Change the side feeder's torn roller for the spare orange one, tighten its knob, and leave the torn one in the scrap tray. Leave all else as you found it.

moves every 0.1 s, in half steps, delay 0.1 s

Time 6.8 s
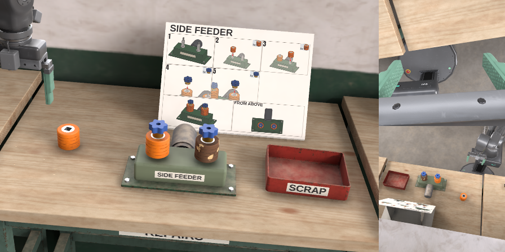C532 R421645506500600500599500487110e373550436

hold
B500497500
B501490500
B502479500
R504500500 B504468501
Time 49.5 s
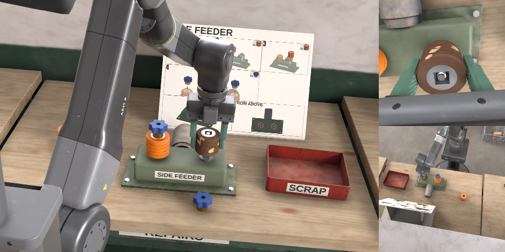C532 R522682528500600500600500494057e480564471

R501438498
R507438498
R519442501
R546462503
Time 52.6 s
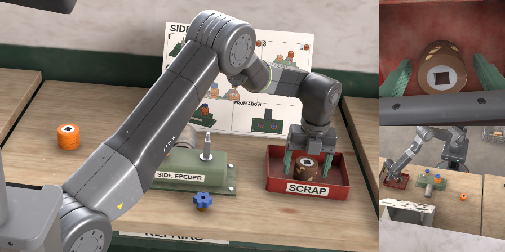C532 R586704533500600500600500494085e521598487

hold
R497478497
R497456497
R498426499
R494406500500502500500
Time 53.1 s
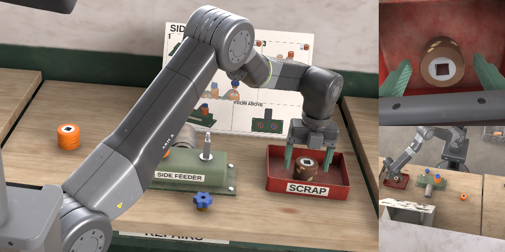C532 R586698533500600500600500494085e520596486

R482390502
R464388504500502500500
R435404507500504500500
R408428512500504500500
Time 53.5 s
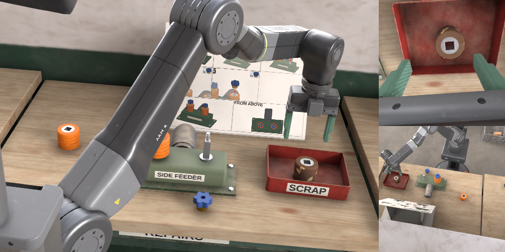C532 R581675534500600500600500493085e513586481

R388460518499504502500
R380482518499504502500
R376494517500504500500
R376494517500506500500
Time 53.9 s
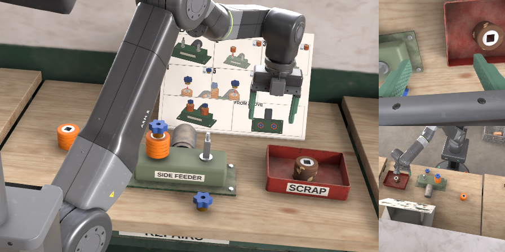C532 R557667538500600500599500490085e498574478

R376494517
R375494519500504500500
R375494519500504500500
R377494520499504502500
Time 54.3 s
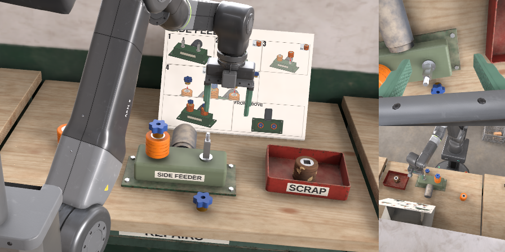C532 R530667543501600500599499486085e484567475

R378494518499506502500
R376494517502506501500
R376492517502504501500
R378494518499504502500
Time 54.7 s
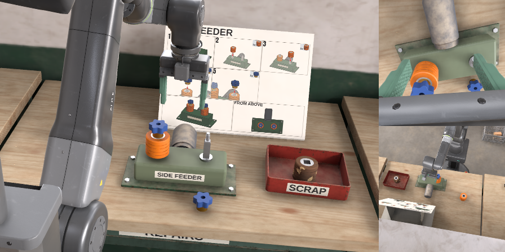C532 R503666547501600500598499482085e471563472

R377494520499504502500
R377494520502504501500
R378494518502506501500
R378494518
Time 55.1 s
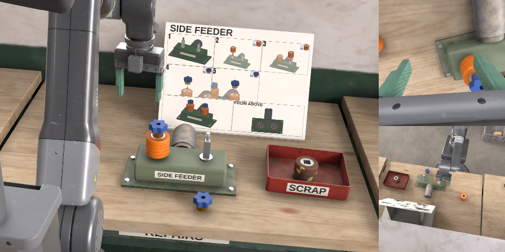C532 R476664551501600500598499479085e460562471

R377494520499504502500
R378498518499504502500
R382512517499504502500
R391530516502504501500
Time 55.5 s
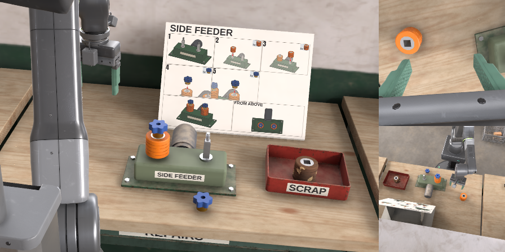C532 R449664556501600500597499475085e450563473

R416560513502504501500
R445580505499504502500
R473582503499504502500
R489568500502504501500
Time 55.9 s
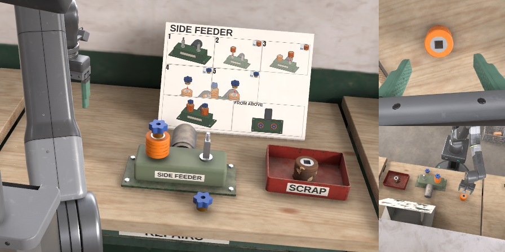C532 R433678558501600499596499472085e441569480

R497548497502504501500
R500532496
R501516498500502500500
hold
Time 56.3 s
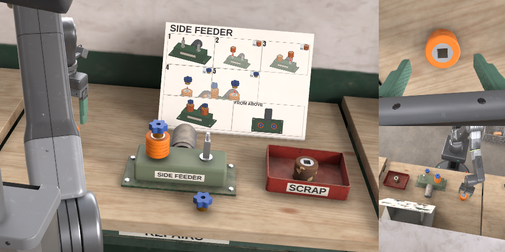C532 R432688558500600500595499470085e438573485

hold
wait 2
R503498499
R504498500
hold
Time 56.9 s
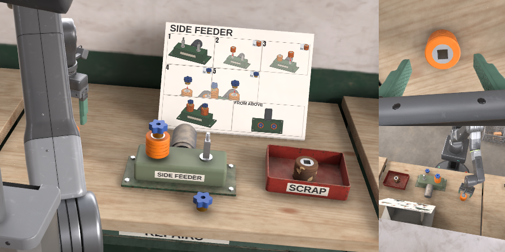C532 R432688559501600500595499470085e438573485

hold
hold
R501514496502502501500
R501530496
R501540496499502502500
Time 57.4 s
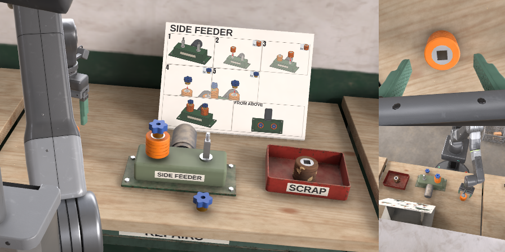C532 R432689559500600500595500469085e438573486

R501544496
R503546497500502500500
R501544496
R501534498
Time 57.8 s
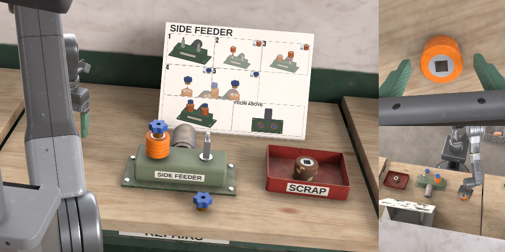C532 R432699558500600500595500468085e437578491

R501522498
R501510498
R501502498
hold
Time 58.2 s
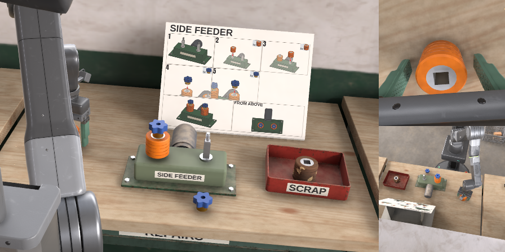C532 R432705558500600500595500467085e436580493

R503498499500500500460
R503498499500500500460
R501498498500500500460
hold
R501498498500500500460
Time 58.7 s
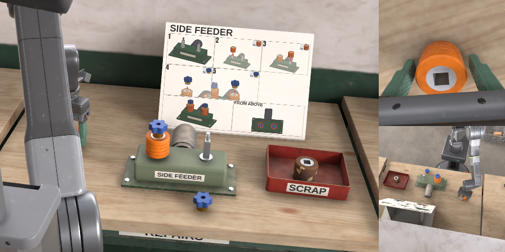C532 R432705558500600500595500467062e436580493

R501498498500500500460
R501498498502500501490
R501498498502500501490
R501498498500500500490
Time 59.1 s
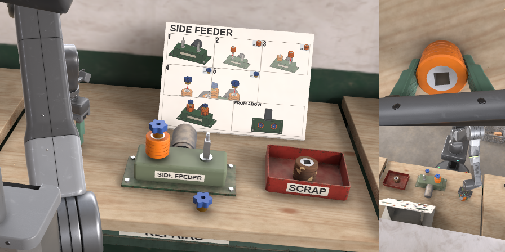C532 R432705558500600500595500468057e436580493

hold
hold
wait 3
R501480498
R503460499
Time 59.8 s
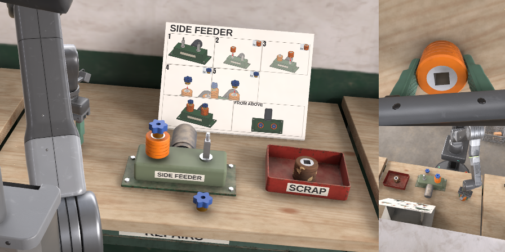C532 R432705558500600500595500468057e436580493

R505434498500496500500
R510416495500494500500
R525402490500494500500
R544398485500496500500
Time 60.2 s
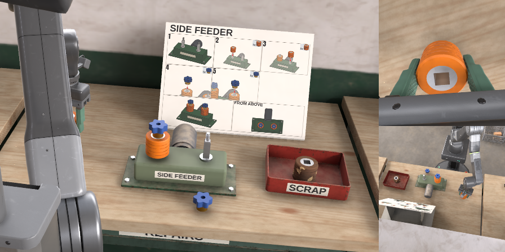C532 R433692558500600500595500470057e438574487

R566410478500494500500
R584428470500494500500
R596446466500494500500
R603456464500494500500
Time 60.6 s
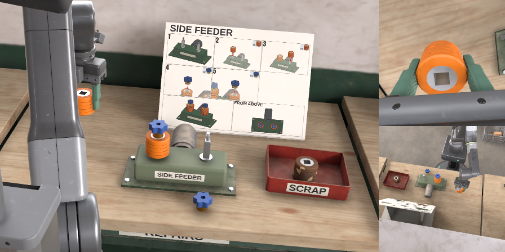C532 R446674554500600500597500474057e447565475

R605460465498494499500
R603460464498492499500
R604462463500492500500
R606462463501494498500
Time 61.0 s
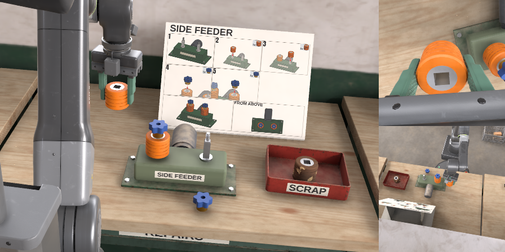C532 R469665546499600500598501479057e457559467

R606462463501494498500
R603460464500492500500
R603460464498492499500
R603462464499494497500
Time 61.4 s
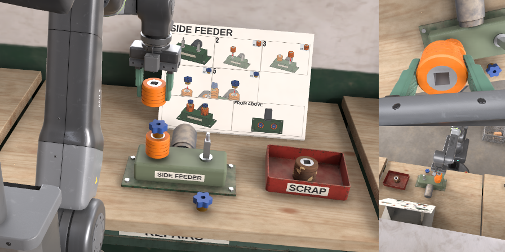C532 R492657539499600501599501484057e465557460

R605474465501494498500
R602490464500494500500
R582524471498494499500
R557556481499494497500
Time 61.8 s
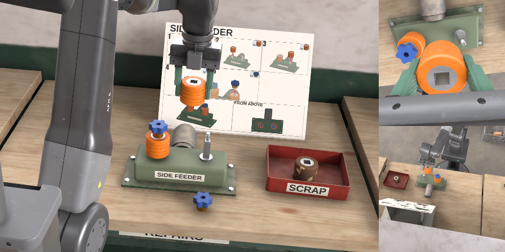C532 R514651531499600500599501489057e472556457

R530566490501494498500
R511558493501494498500
R501542496
R498528499500496500500
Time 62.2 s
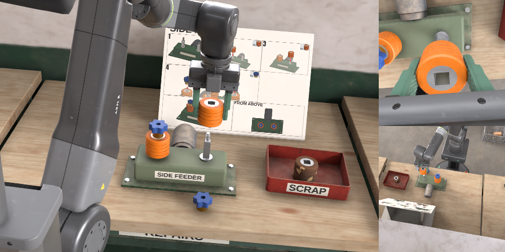C532 R523664528500600500600500494057e477559462

R498512499
R499502497
hold
hold
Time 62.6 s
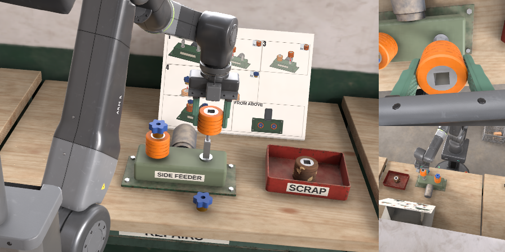C532 R523668528500600500600500495057e478560464

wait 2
R496498499
hold
R496496499
hold
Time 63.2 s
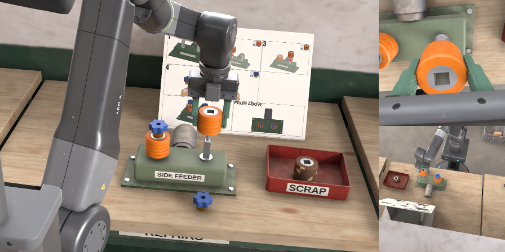C532 R523668528500600500600500495057e478560464

hold
hold
R499510497
R499524497
R499530497
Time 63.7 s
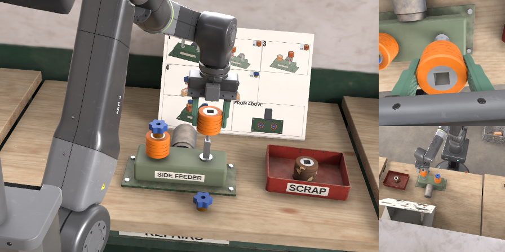C532 R522669528500600500600500495057e478560465

R499528497
R499520497
R498514499
R499510497
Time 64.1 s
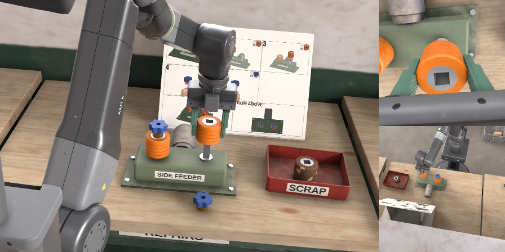C532 R522675528500600500600500495057e479562468

R499510497
hold
hold
hold
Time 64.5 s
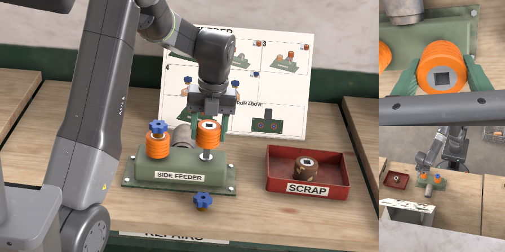C532 R522678528500600500600500495057e480563469

R498512499
R498528499
R499536497
R499534497
